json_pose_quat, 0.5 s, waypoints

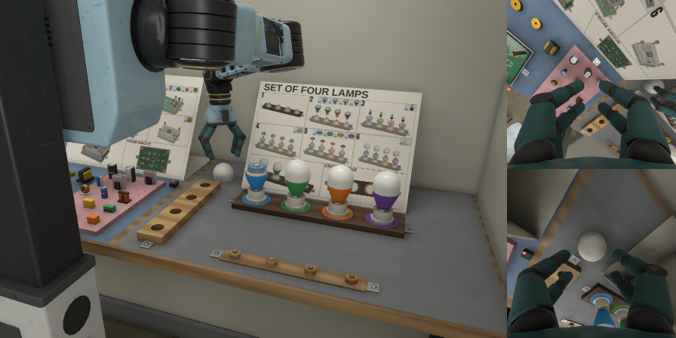R 516 -65 80, -8 -7 -99, 65 -76 0, 58, tips 19 -37 131, 19 37 131, -19 37 131, -19 -37 131. L 398 149 202, 1 0 -100, 70 -71 0, 19, tips 19 18 131, 19 -18 131, -19 -18 131, -19 18 131. Base. Camera -477 -510 469, 87 31 -38, 34 -94 1
{"right": {"position": [0.516, -0.065, 0.080], "rotation": [0.018, 0.937, 0.346, -0.051], "gripper": 0.058, "thumb": [0.019, -0.037, 0.131], "index": [0.019, 0.037, 0.131], "middle": [-0.019, 0.037, 0.131], "ring": [-0.019, -0.037, 0.131]}, "left": {"position": [0.398, 0.149, 0.202], "rotation": [0.000, 0.925, 0.380, 0.003], "gripper": 0.019, "thumb": [0.019, 0.018, 0.131], "index": [0.019, -0.018, 0.131], "middle": [-0.019, -0.018, 0.131], "ring": [-0.019, 0.018, 0.131]}, "base": [0.000, 0.000, 0.000]}

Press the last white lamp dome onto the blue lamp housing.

{"right": {"position": [0.519, -0.067, 0.039], "rotation": [0.018, 0.937, 0.346, -0.050], "gripper": 0.057, "thumb": [0.018, -0.038, 0.131]}, "left": {"rotation": [0.000, 0.925, 0.380, 0.004], "middle": [-0.019, -0.018, 0.130]}}
